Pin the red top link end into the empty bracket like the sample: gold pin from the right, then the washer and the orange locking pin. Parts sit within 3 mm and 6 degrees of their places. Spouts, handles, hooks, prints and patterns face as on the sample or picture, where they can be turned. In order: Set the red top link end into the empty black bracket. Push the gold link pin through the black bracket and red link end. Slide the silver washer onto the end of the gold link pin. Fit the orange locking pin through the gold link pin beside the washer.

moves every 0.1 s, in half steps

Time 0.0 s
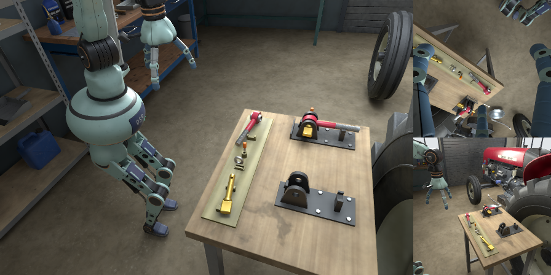C540 R462590430500600500522500597142t500418647i571541647m429541647e404507493

hold
B503498499
B511494496
B522487491
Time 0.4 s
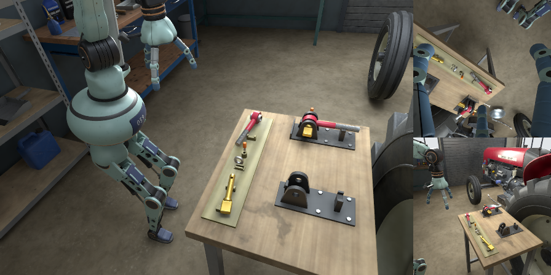C540 R463589427500600500523500597142t500418647i571541647m429541647e406507491

B533481486
B542476483
B548472481
B552469479
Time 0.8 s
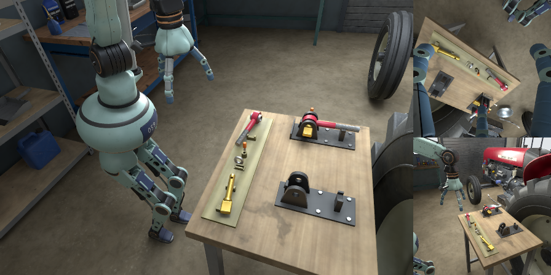C540 R475590408500600500528500596142t500418647i571541647m429541647e420507477

B554468478
B554468478
B552469479
B546472481
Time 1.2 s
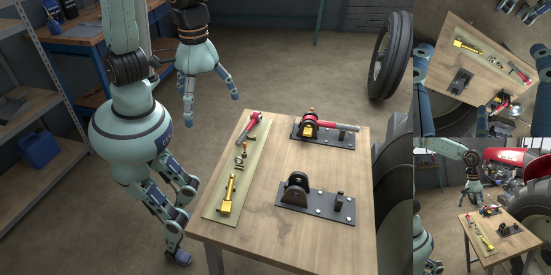C540 R489590384500600500535500594142t500418647i571541647m429541647e438507456

B540477484
B531482487
B521488491
B510494496
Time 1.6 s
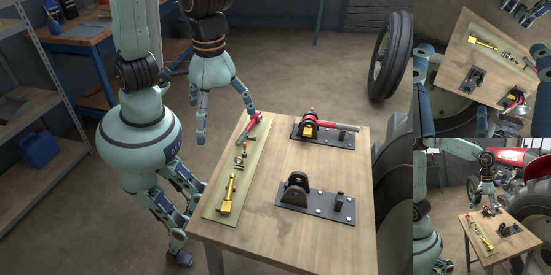C540 R495590370500600501538500593142t500418647i571541647m429541647e448507443

hold
hold
hold
hold
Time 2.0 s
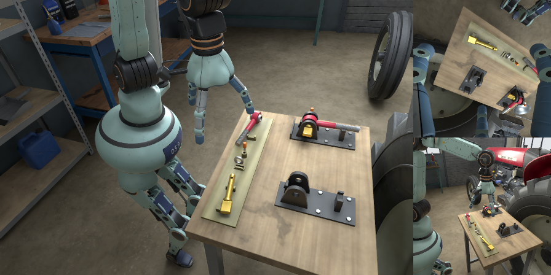C540 R495590371500600500538500593142t500418647i571541647m429541647e448507443

hold
hold
hold
hold
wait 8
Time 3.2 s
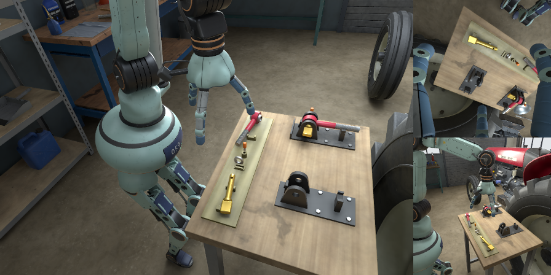C540 R495590371500600500538500593142t500418647i571541647m429541647e449507443

R503506507500510500500t500508500i493496500m507496500
R508512519502522499500t500512500i490494500m510494500
R515522534504538499500t500511500i491495500m509495500
R520534551506558498500t500508499i491495499m509495499
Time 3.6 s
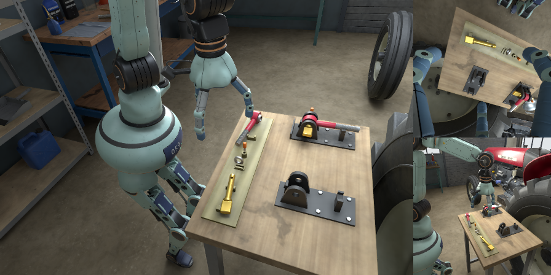C540 R497593375501600501553498585125t500429647i561535647m439535647e448507444

R528546567509578498500t500506500i491495500m508495500
R534552581512592498500t500505500i497498500m503498500
R536556584513598500500t500504500
R535556585511600501500t500503501i489493500m512493500
